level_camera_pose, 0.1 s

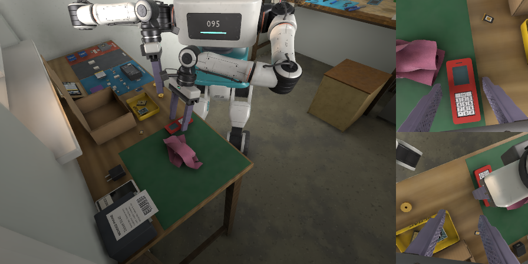R -179 457 656, 0 96 -29, 12 -29 -95, 60. L -118 559 560, -27 94 -21, -61 0 79, 74. Base. Camera 584, -5 74 67, 100 7 0
R455614414500596471512471405060 L471640390473594479439500579074 B500500500

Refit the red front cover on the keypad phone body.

L471637390473594479439500579082
